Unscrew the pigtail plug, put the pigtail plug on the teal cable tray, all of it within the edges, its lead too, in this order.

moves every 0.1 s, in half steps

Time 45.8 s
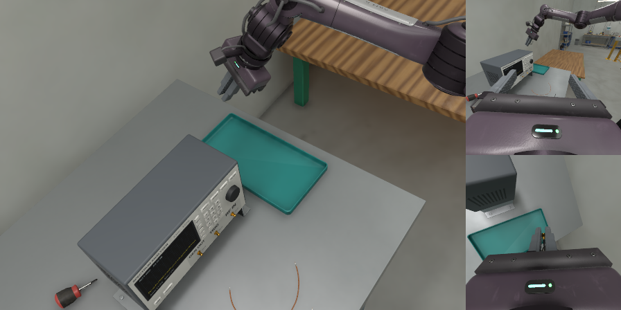C551 R472666422448585512451459577007e572615377 L466650262528507596596505472110e506628142

hold
hold
hold
hold
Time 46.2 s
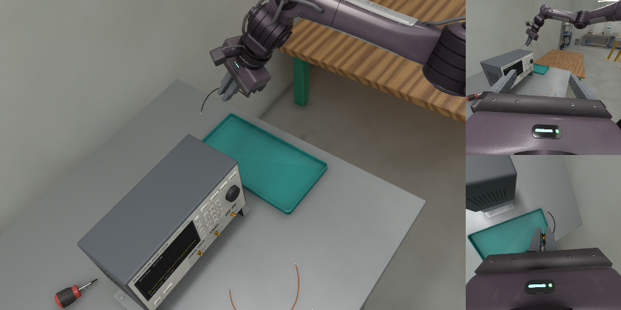C551 R472666422448585512451459577007e572615377 L466650262528507596596505472110e506628142

hold
hold
hold
hold
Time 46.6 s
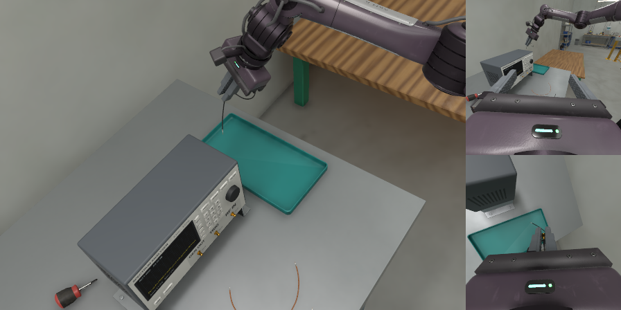C551 R472666422448585512451459577007e572615377 L466650262528507596596505472110e506628142

hold
hold
hold
hold
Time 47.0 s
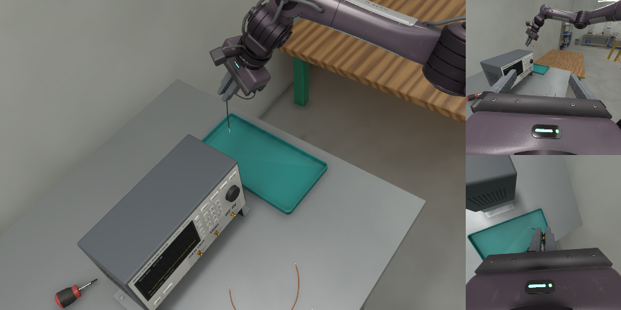C551 R472666422448585512451459577007e572615377 L466650262528507596596505472110e506628142

hold
hold
hold
hold
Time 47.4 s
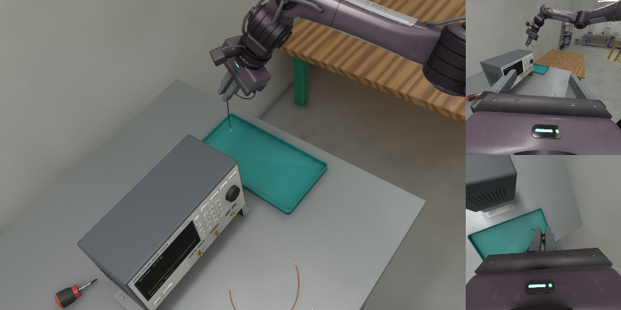C551 R472666422448585512451459577007e572615377 L466650262528507596596505472110e506628142

hold
hold
hold
hold
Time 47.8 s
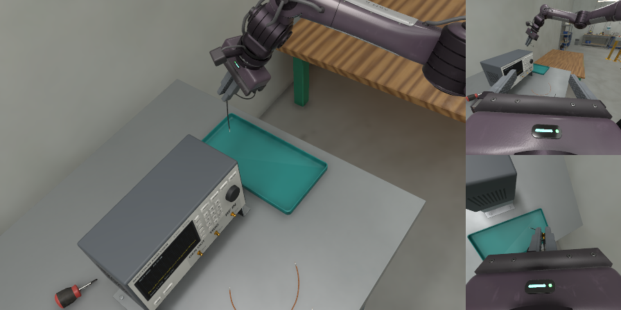C551 R472666422448585512451459577007e572615377 L466650262528507596596505472110e506628142

hold
hold
hold
hold
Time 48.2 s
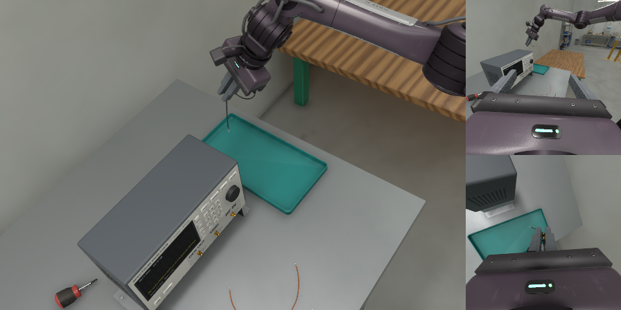C551 R472666422448585512451459577007e572615377 L466650262528507596596505472110e506628142

hold
R502500497
R503510495
R504524493
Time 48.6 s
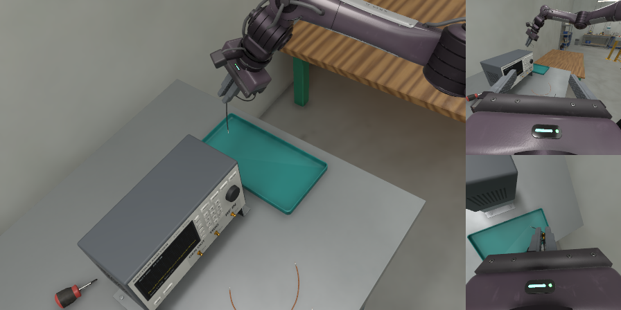C551 R472668422449585512451459577007e572616377 L466650262528507596596505472110e506628142

R508544488
R510562485
R512570486
R510572485
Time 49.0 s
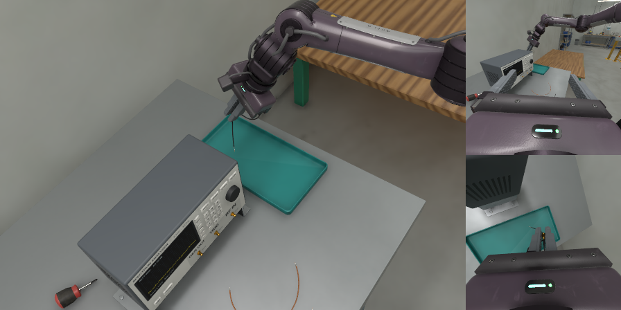C551 R474682419449585512451459577007e576621377 L466650262528507596596505472110e506628142

R507570486
R506566487
R505562492
R506560494
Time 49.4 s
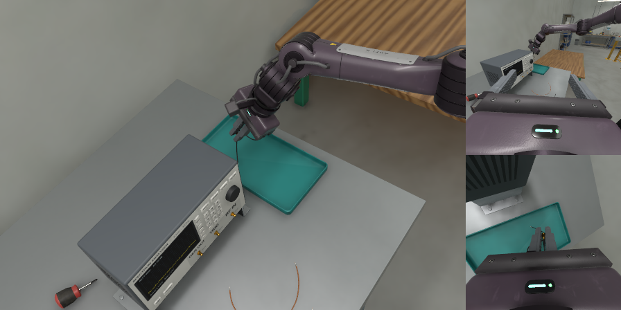C551 R475697417449585512451459577007e577627375 L466650262528507596596505472110e506628142

R504556498
R503556499
R502552497
R502552497
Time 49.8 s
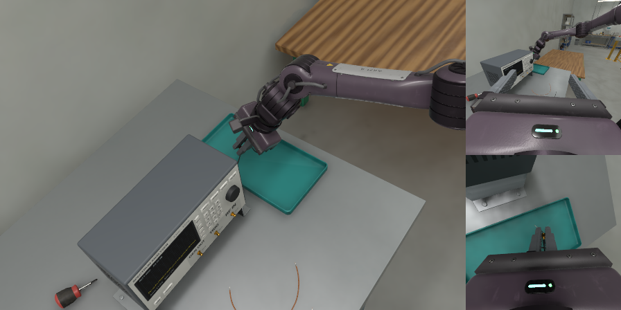C551 R475709417449585512451459577007e575631373 L466650262528507596596505472110e506628142

R501548498e477506492
R502546497e476500494
R503534499e478502493
R503526499e481506492
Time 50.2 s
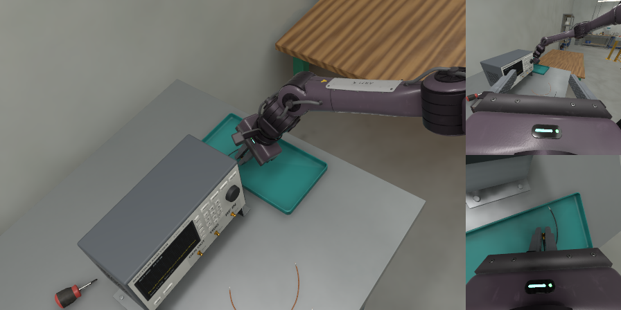C551 R475719417448585512451459577007e571632372 L466650262528507596596505472110e506628142

R503514499e484502495
R502508497e486500496
Re489500498
hold
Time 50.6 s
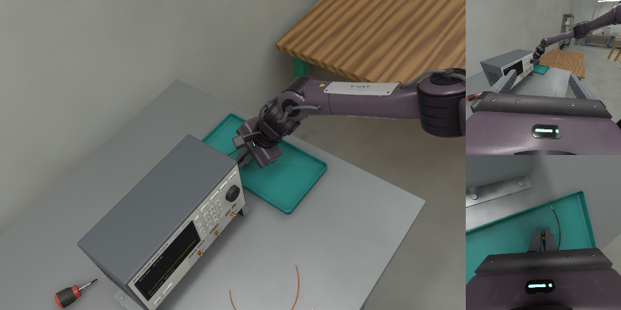C551 R475721417449585512451459577007e570632372 L466650262528507596596505472110e506628142

hold
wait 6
R504496498500500500510
R504496498500500500508
hold
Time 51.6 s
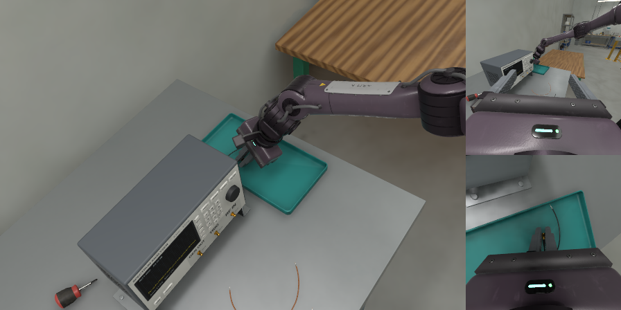C551 R475721417449585512451459577007e570632372 L466650262528507596596505472110e506628142

R501498498
hold
hold
R504494498
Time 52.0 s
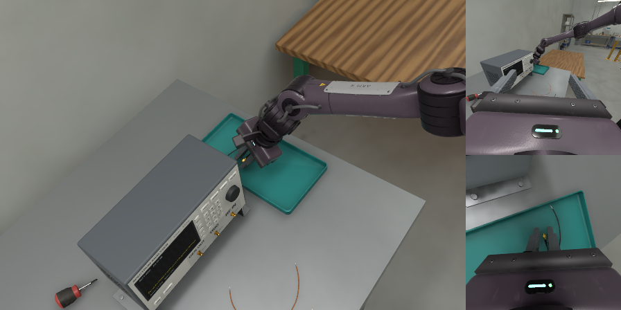C551 R475721417449585512451459577015e570632372 L466650262528507596596505472110e506628142

R507486497
R512474496499500502504
R517462497
R520452494500500500507
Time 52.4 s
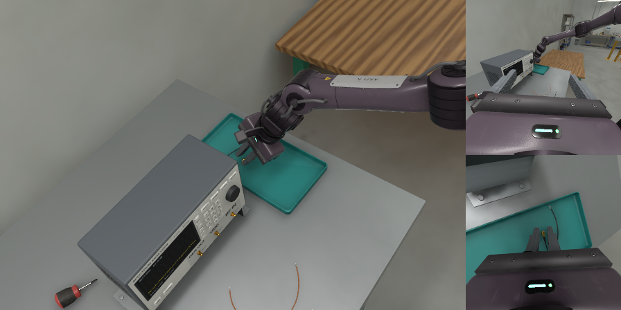C551 R477716417448585512452459578015e575630374 L466650262528507596596505472110e506628142

R522446493
R520440494500500500513
R520436494
R523432494500500500524
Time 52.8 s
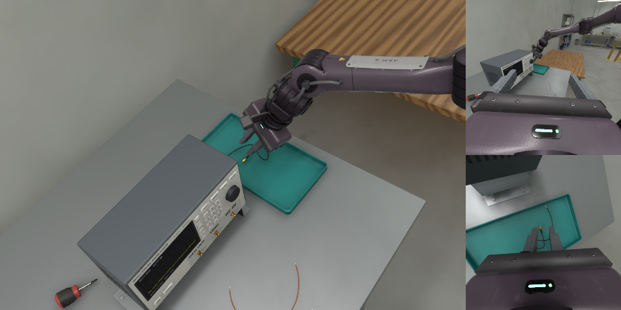C551 R481703415448585512452459578029e584624377 L466650262528507596596505472110e506628142

R523426494
R520424494500498500508
R518428495
R515444495498500499503
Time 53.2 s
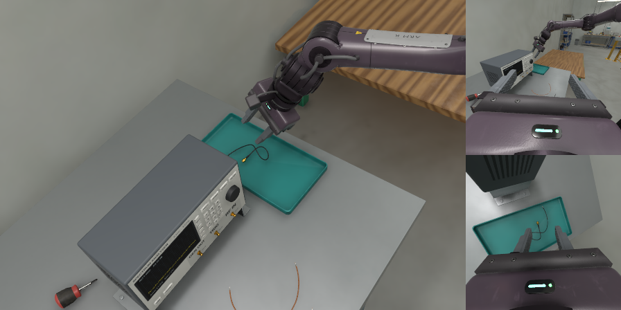C551 R486687415448585512451459577048e591618379 L466650262528507596596505472110e506628142

R509462497
R504480498500500500500
R503492499
hold
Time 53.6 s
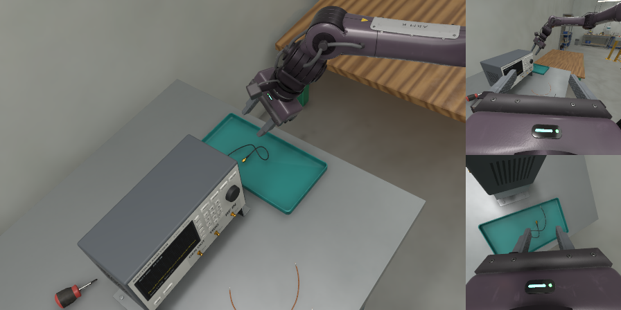C551 R487682414448585512451459577050e592616379 L466650262528507596596505472110e506628142

hold
R502498497
hold
hold
